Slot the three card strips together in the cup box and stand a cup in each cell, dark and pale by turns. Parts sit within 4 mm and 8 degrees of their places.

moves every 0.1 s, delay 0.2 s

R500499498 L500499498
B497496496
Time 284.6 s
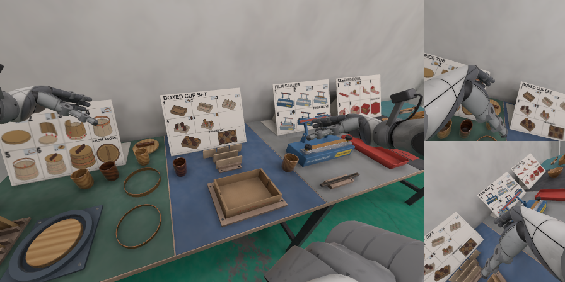C536 R581562352428549550562511578104t509490633i525612635m507613635r489613631e642590252 L415545350558559556563511423103t509510633i525388635m507387635r489387631e367580250 E468535

B490487484
B481475469
R506501499 B472465456
B466459448
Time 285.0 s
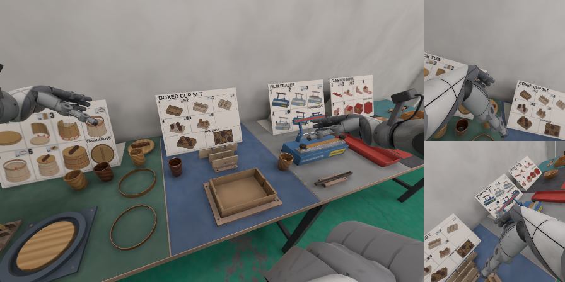C536 R582561351429549550562511578104t509490633i525612635m507613635r489613631e644590252 L416546350558559556563511423103t509510633i525388635m507387635r489387631e369580250 E468535

B463456445
B464457446
B469463452
B477472464
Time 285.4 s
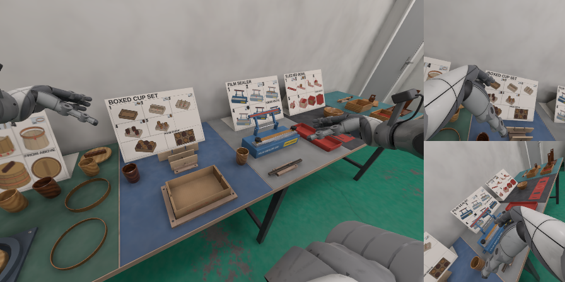C536 R581562352428548550562511578104t509490633i525612635m507613635r489613631e641590252 L415545350558559556563511423103t509510633i525388635m507387635r489387631e367580250 E468535

B487483479
L494501499
hold
hold
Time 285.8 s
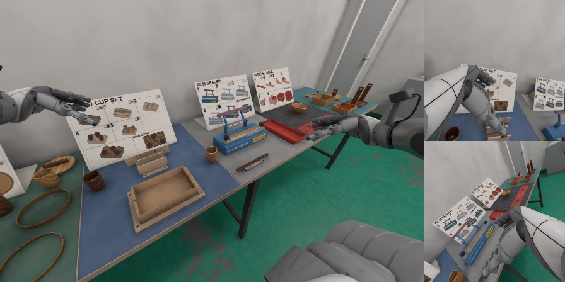C536 R580562352428548550562511578104t509490633i525612635m507613635r489613631e640590253 L414545350557559556563511424103t509510633i525388635m507387635r489387631e365580250 E468535

hold
hold
hold
hold
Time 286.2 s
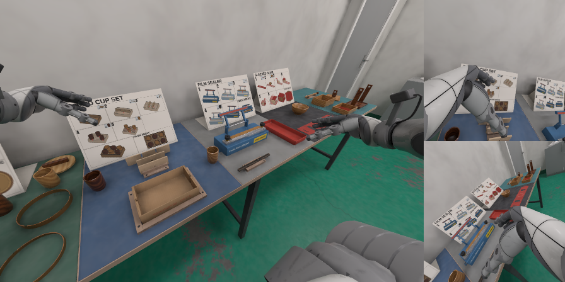C536 R581562352428549550562511578104t509490633i525612635m507613635r489613631e641590252 L415545350558559556563511423103t509510633i525388635m507387635r489387631e367580250 E468535

hold
E507501
E529506
E562513
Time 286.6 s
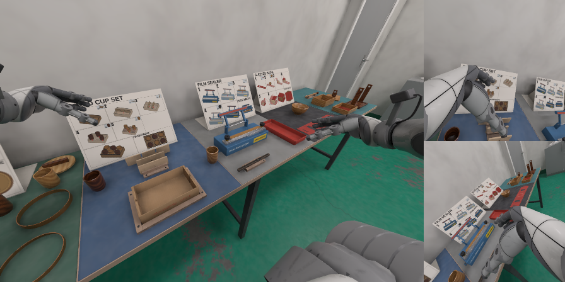C536 R582562352429549550562511578104t509490633i525612635m507613635r489613631e642590252 L415545350558559556563511423103t509510633i525388635m507387635r489387631e367580251 E468535

E593520
E613524
E614524
E596520
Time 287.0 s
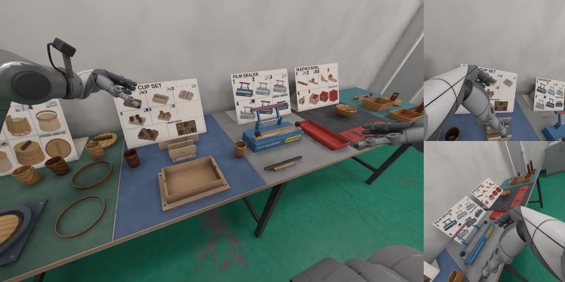C540 R617560320448549570584511554104t509490633i525612635m507613635r489613631e642588206 L459544372573559534535511407103t509510633i525388635m507387635r489387631e382579293 E487539

E562513
hold
hold
hold
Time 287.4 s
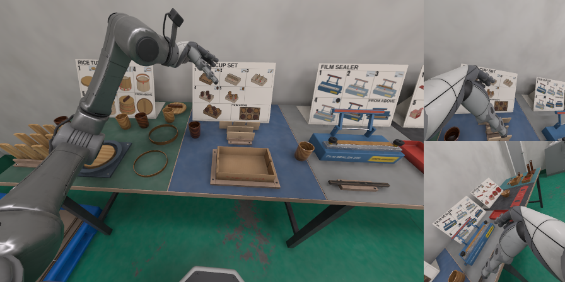C544 R641559278474549583597511524104t509490633i525612635m507613635r489613631e627587163 L508542379580559509503511401103t509510633i525388635m507387635r489387631e409577330 E506543

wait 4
Rr500499500
Rr499481501
Rr499449488
Ri501500500r500435456
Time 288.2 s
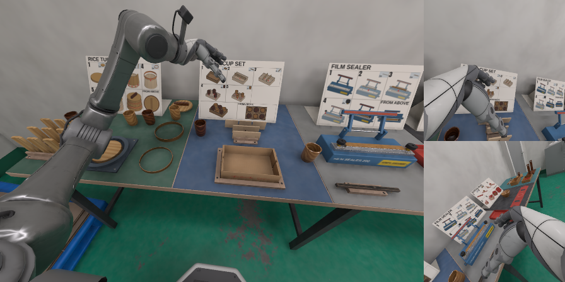C544 R641559277475549584597511522104t509490633i525612635m507613635r489612631e626587161 L510542379580559508502511401103t509510633i525388635m507387635r489387631e411577331 E506543

Rr501455447
Rr502484460
hold
Rr501499493
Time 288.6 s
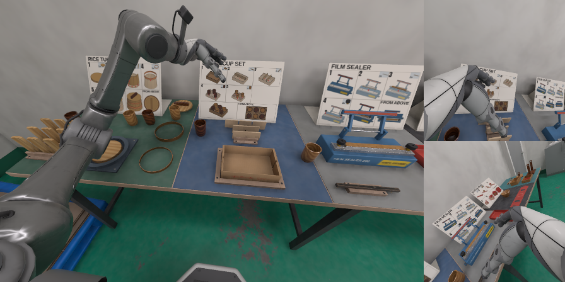C544 R641559277475549584597511522104t509490633i526612635m507613635r488543584e626587161 L510542379580559508502511401103t509510633i525388635m507387635r489387631e411577331 E506543

Rr500501495
Re503510509
Re507522521
Re508526526
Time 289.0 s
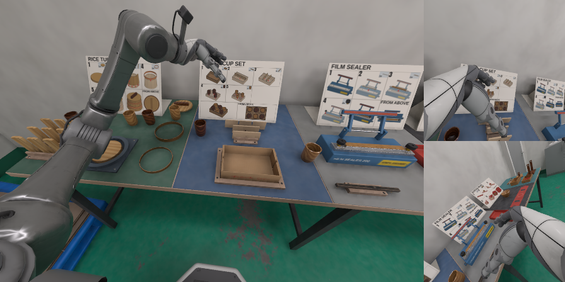C544 R641559277475549584597511522104t509490633i526612635m507613635r490543572e626588163 L510542379580559508502511401103t509510633i525388635m507387635r489387631e411577331 E506543

Re508525528 L500499499
Rt500503501i500499501m500499500e508523528
R495501504499499499500t501506501i500495501m500495500e508514522
R490503511498497498500t501509501i500492501m500492500
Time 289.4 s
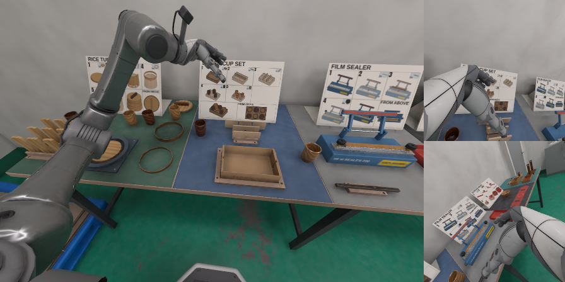C544 R641559277475548584597511522104t509490633i526612635m507613635r489544571e629600174 L510543379580559508502511401103t509510633i525388635m507387635r489387631e411577331 E506543

R482506522497493496500t502510500i500491500m500490500 L498499499
R474509532497490495500t502509499i500497498m500490500
R469512539496489494500t501509500m500490500
R468513541496489493500t501509500i500497499m500490500
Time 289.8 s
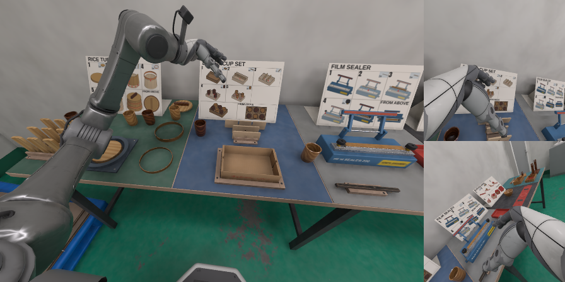C544 R636561284471552580595508529084t511501634i525600638m506603635r489544571e634599181 L510542379580559508502511401103t509510633i525388635m507387635r489387631e411577331 E506543

R468513541496488493500t502510500i500493500m500489500
R467512541496488494500t502510500i500490500m500489500
R467512541496488494500t502510500i500490500m500489500
R467512541496488493500t501509500i500490500m500489500
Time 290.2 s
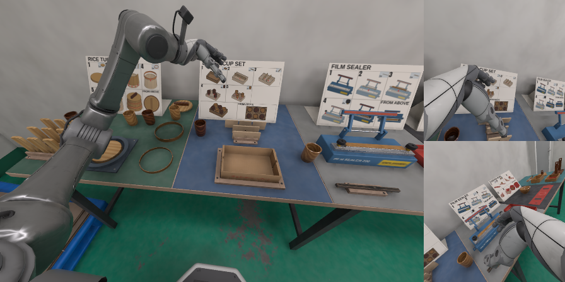C544 R623568301464560571590502544063t512513634i525595636m506589635r489544571e644592193 L510543379580559508502511401103t509510633i525388635m507387635r489387631e411577331 E506543

R467512541496489493500t501509500i500490500m500490500
R467512542496489494500t501507500i500489500m500495500
R466512542496488494500t500502500i500495500m500497500
R467512541496488493500t500502500i500495500e512466555
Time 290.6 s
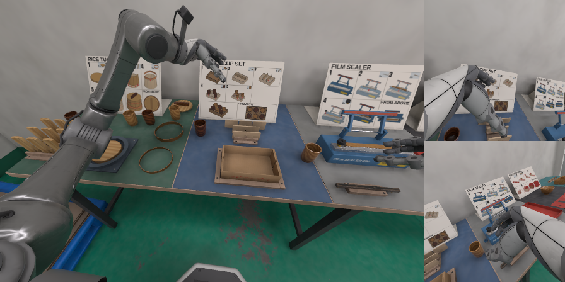C544 R609574319459568561581497559038t514525634i525582636m506576635r489544571e654578211 L510543379580559508502511401103t509510633i525388635m507387635r489387631e411577331 E506543

R468512541497488493500t500503499i500497499m500497499e506476558
R468512541497488494500t500499500i500499500m500499500e499491562
R468512541496488494500t500501500i500499500e493507565
R467512542496488494500t500508498i500495499m500496499r500500498
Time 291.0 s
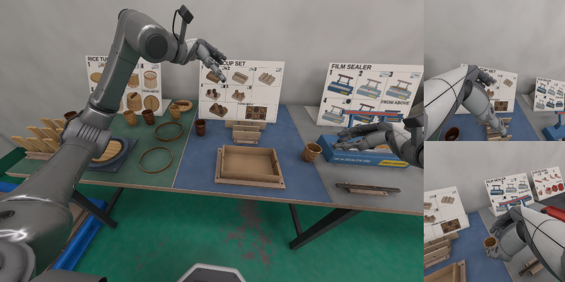C544 R595580336456576549569493572030t515528634i525575635m506573635r489544571e657567235 L510542379580559508502511401103t509510633i525388635m507387635r489387631e411577331 E506543

R466513542496488494500t500501500i500498500m500501500r499500500
R465513542497488493500r500500501
R465512542497488493500r500500501
R465512542496488494500
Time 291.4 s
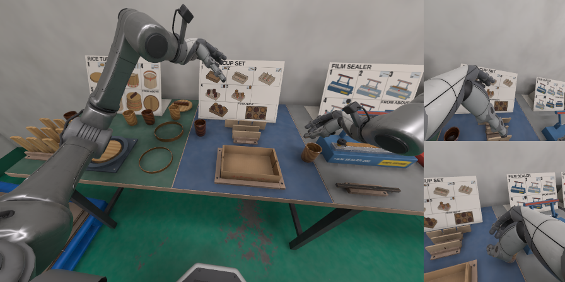C544 R581586353456583536555493583026t515531633i526573635m506572635r489544571e650574261 L510542379580559508502511401103t509510633i525388635m507387635r489387631e411577331 E506543

R466513542496489494500
R466513542497489494500e466512549
R466513542497488494500
R465514542497488493500
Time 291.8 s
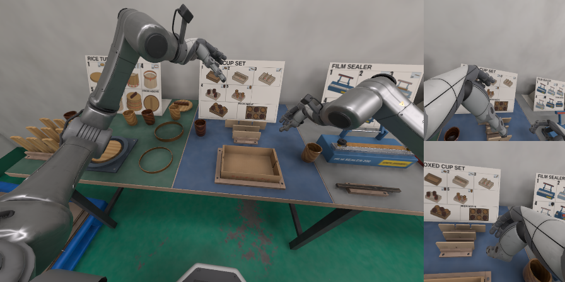C544 R567593371459589523539494592029t515528634i526573635m506574635r489544571e638578283 L510542378580559508502511401103t509510633i525388635m507387635r489387631e411577330 E506543

R466513542497489493500
R466513542497489494500
R469512537497490495500
R474510530498491495500
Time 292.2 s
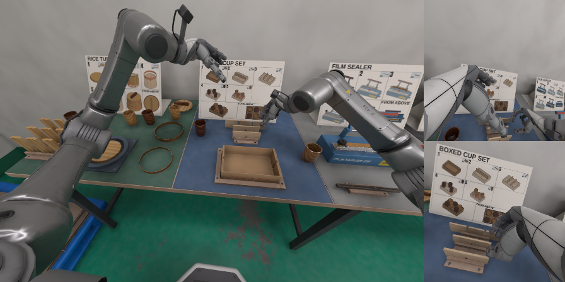C544 R554599389465593510522497598030t515528634i526573635m506574635r489544571e623578301 L510542378580559508502511401103t509510633i525388635m507387635r489387631e411577330 E506543

R482506521499494497500
R489503513500497498500
R494501506
R498500502501499500500
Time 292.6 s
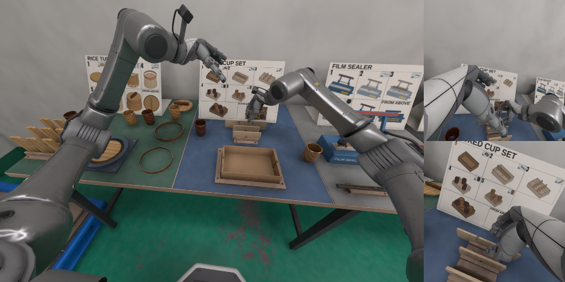C544 R544603400470595503510501599030t515528634i526573635m506574635r489544571e612576309 L510542378580559508502511401103t509510633i525388635m507387635r489387631e411577330 E506543

hold
R500499499500500500500
hold
R499499499
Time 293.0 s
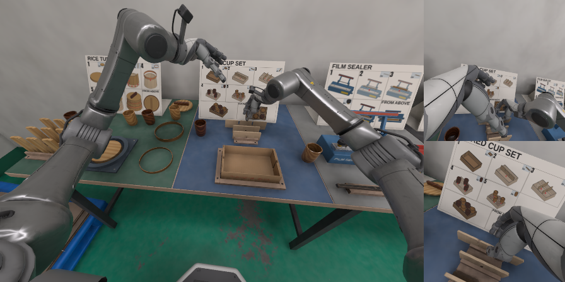C544 R543604401471596503509500600030t515528634i526573635m506574635r489544571e612576310 L510542378580559508502511401103t509510633i525388635m507387635r489387631e411577330 E506543

hold
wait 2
R501498498
hold
hold
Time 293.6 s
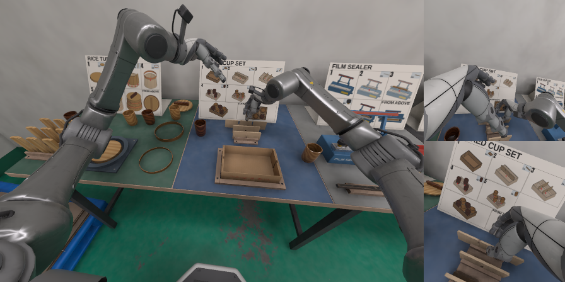C544 R543603401471596503509500600030t515528634i526573635m506574635r489544571e612576310 L510542378580559508502511401103t509510633i525388635m507387635r489387631e411577330 E506543

hold
R500505499t500502500i500497500m500498500
R501511499t501504500i500495500m500495500e496511499
R501517500i500495500
R501520500t501504500i500495500m500495500
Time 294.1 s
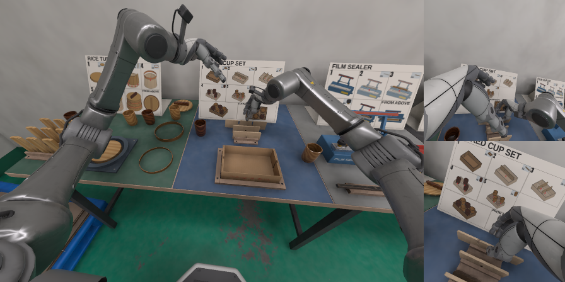C544 R544605401471596503509500600027t515529634i526572635m506573635r489544571e612578309 L510542378580559508502511401103t509510633i525388635m507387635r489387631e411577330 E506543

R500517499i500495500m500495500
R500510498t500503500i500495500m500495500
R500503499t500503501i500495500m500495500
R500500499t500503500i500495500m500495500
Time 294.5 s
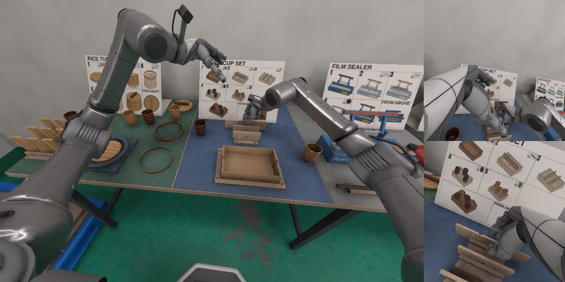C544 R544613401471596502509500600016t516533634i526565636m506566635r489544571e611582308 L510542378580559508502511401103t509510633i525388635m507387635r489387631e411577330 E506543

Rt501504500i500494500m500495500
Rt501505500i500494500m500495500
Ri500495500m500495500
Rt500501500i500498499m500498500
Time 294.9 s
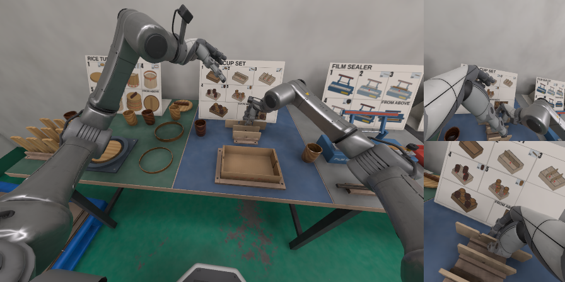C544 R544613401471596503509500600006t516537634i526559636m506560635r489544571e611582308 L510542378580559508502511401103t509510633i525388635m507387635r489387631e411577330 E506543

Rt500505498i499496498m500499498r500500499
Rt501510496i498495497m500497497r500500497
Rt501514495i498494497m500496497r500500497
Rt501512496r500500497
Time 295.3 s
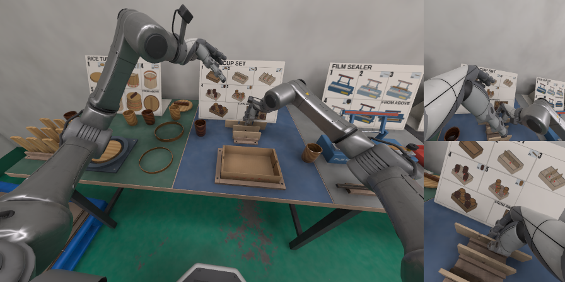C544 R544613401471596503509500600002t517539634i526556635m506558635r489544571e611582308 L510542378580559508502511401103t509510633i525388635m507387635r489387631e411577330 E506543

Rt501511497i498493498r500500497
Rt501511497r500500497
R500498499t501511496r500500497
R500492499t501511496r500501497
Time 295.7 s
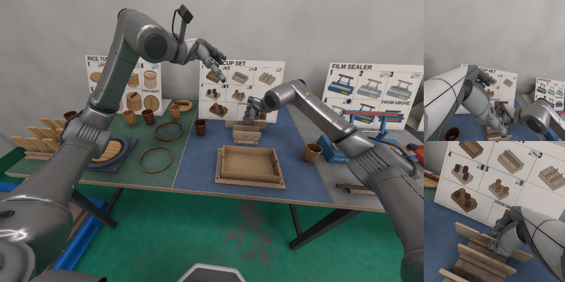C544 R544613401471596503509500600001t517540634i525557636m507557634r489544566e611582308 L510542378580559508502511401103t509510633i525388635m507387635r489387631e411577330 E506543

R500485499t500511496r500501497
R500478498t500511497r500501497
R500474497t500511497r500501498
R499474489t500511496
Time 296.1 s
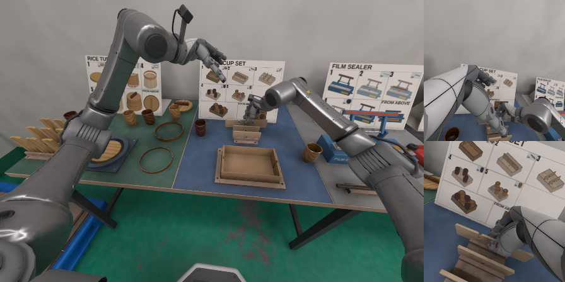C544 R544609401471596503509500600001t517540634i525557636m507557634r489545563e612579309 L510542378580559508502511401103t509510633i525388635m507387635r489387631e411577330 E506543

R498475479501500500500t500511496i499493497m500496499r500502499
R497476465501501501500t500511496e514498491
R496477455501501501500t500511496
R495481449501500501500t500511496
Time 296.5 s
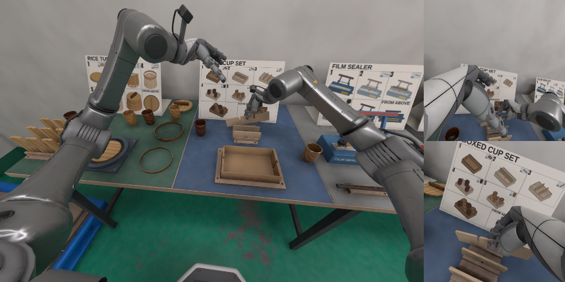C544 R544599395471596504510499600001t517540634i525556635m507558635r489546561e616575307 L510542378580559508502511401103t509510633i525388635m507387635r489387631e411577330 E506543

R495487446t500511496
R495494444500500501500t500511496e518505483
R495499444500500501500t500511496
R494506445500500501500t500511497
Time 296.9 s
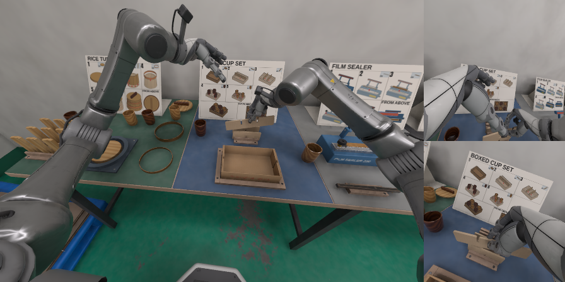C544 R542592374470595507511496599001t517540634i526556635m507558635r489547560e625575300 L510542378580559508502511401103t509510633i525388635m507387635r489387631e411577330 E506543

R495509447500500501500t500511497
R495511453500500501500t500511496
R496510461500500501500t500512496i499494498e507511488
R497508473t500511496
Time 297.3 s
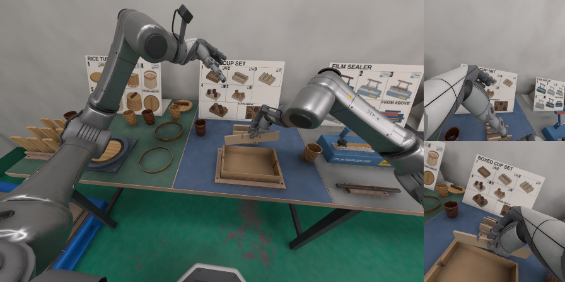C544 R540595352468594509512495599001t517540634i526556635m507558635r489547560e631577293 L510542378580559508502511401103t509510633i525388635m507387635r489387631e411577330 E506543

R498505483t500511497
R499503491t500511497
Rt500511497
Rt500512496i498495498
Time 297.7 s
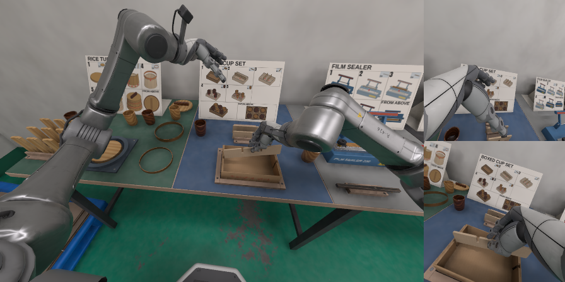C544 R539598342467594509512494599001t517540634i526556635m507558635r489547560e632580291 L510542378580559508502511401103t509510633i525388635m507387635r489387631e411577330 E506543

Rt500512496
Rt500511496
Rt500511496i498494498
Rt500511496
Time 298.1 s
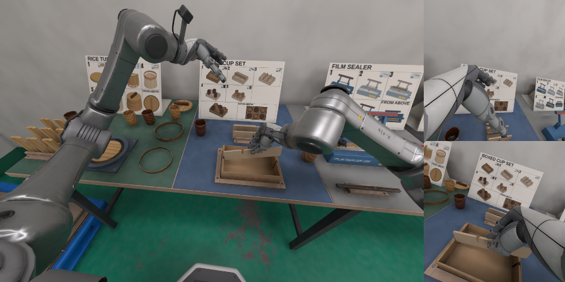C544 R539598341467594509512495599001t517540634i526556636m507558635r489547560e632580291 L510542378580559508502511401103t509510633i525388635m507387635r489387631e411577330 E506543

Rt500511496
Rt500511496
R500499499501501503500t500511496
R501500499501502506500t500511496
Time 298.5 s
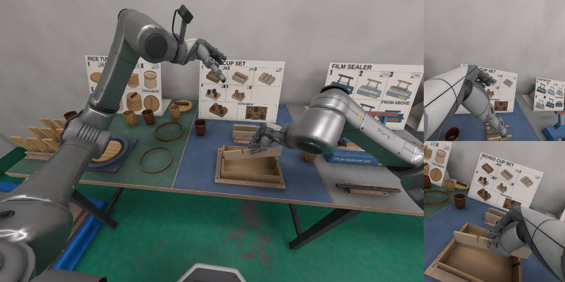C544 R539598341467594509512495599001t517540634i526556636m507558635r489547560e632580291 L510542378580559508502511401103t509510633i525388635m507387635r489387631e411577330 E506543

R503501499500502510500t500511496
R504502498500503513500t500511496
R504502498501503512500t500511496
R502501499501502509500t500511496
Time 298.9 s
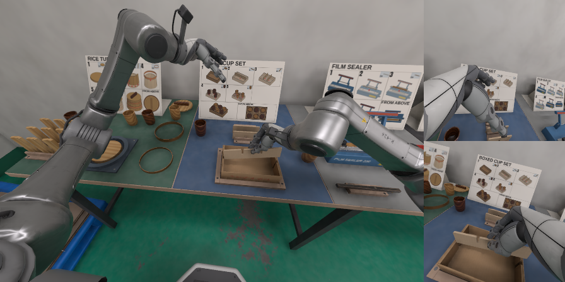C544 R539598342458590510515496599001t517540634i526556636m507558635r489547560e636584284 L510542378580559508502511401103t509510633i525388635m507387635r489387631e411577330 E506543

R500502499t500511497
R500505499t500511497
R500505499t500511497
R501504499t500511496
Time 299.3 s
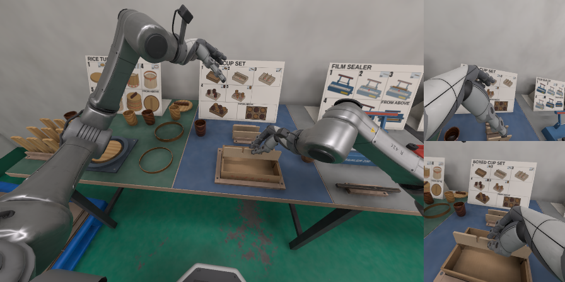C544 R540599341449585512518497598001t517540634i526556636m507558635r489547560e637587280 L510542378580559508502511401103t509510633i525388635m507387635r489387631e411577330 E506543

R500504499500500498500t500511496m499495497
R498505499500500496500t500511496
R497506499t500511496
R498507499t500511496
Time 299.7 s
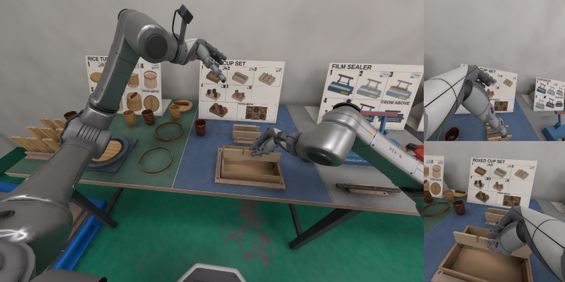C544 R540602342450586512518497598001t517540634i526556636m507557635r489547560e637587280 L510542378580559508502511401103t509510633i525388635m507387635r489387631e411577330 E506543

R499509499t500511496m500496498
R499511499t500511496
R499514499t500511496
R500515499t500511496
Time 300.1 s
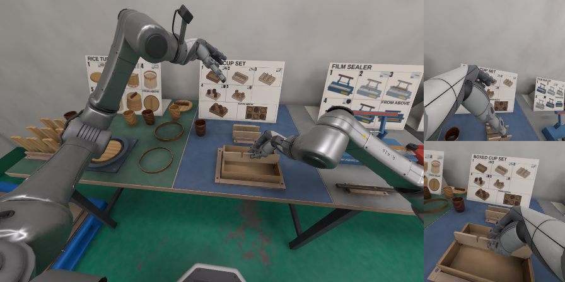C544 R539605342452587512517497598001t517540634i526556636m507558635r489547560e637590279 L510542378580559508502511401103t509510633i525388635m507387635r489387631e411577330 E506543

R500514499t500511496
R500512499t500511496
R499506499t500511496
Rt500511497
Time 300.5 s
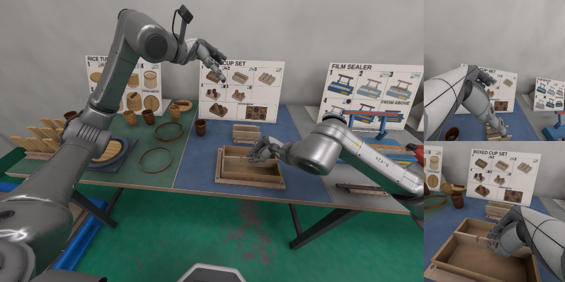C544 R539612342452587512517497598001t517540633i526556636m507558635r489547560e637593276 L510542378580559508502511401103t509510633i525388635m507387635r489387631e411577330 E506543

Rt500511497
Rt500511497
Rt500511496
Rt500511496
Rt500511496
Rt500511496
R499500499t500511496
Rt500511496
Rt500511497
Rt500511497
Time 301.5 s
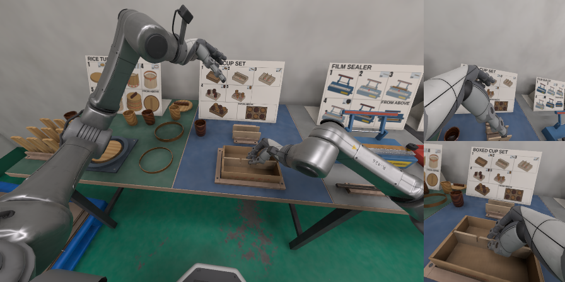C544 R539613342452587512517497598001t517540634i526556636m507558635r489547560e637593276 L510542378580559508502511401103t509510633i525388635m507387635r489387631e411577330 E506543

Rt500511497
Rt500511496
Rt500505498i499497499m499498499
Rt500499500i500499500m500499500
Ri500501500m500501500
hold
Rt500500499i500502500m500502500
Rt500499500
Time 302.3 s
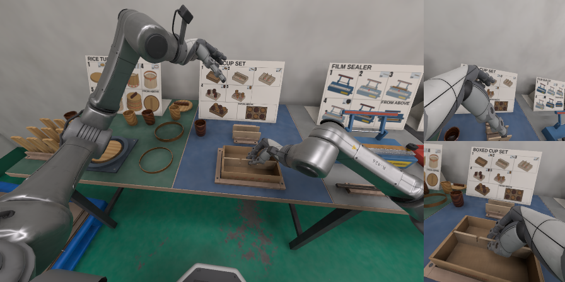C544 R539613342452587512517497598004t517538634i526557636m507559635r489547560e637593276 L510542379580559508502511401103t509510633i525388635m507387635r489387631e411577330 E506543

Rt499495500i500505500m500505500
Rt499491500i500511499m500509500r500498505
R499495499t498489500i500511499m500512500
R499488499i500511500m500509501r500499506
